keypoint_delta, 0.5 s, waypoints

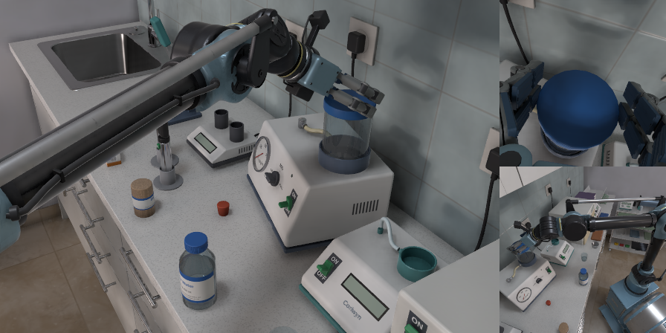R 188 408 877, 70 55 45, 55 -1 -84, 94. Camera 711, 0 54 84, 100 0 0

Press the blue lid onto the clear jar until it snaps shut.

R501511499504499493494501510
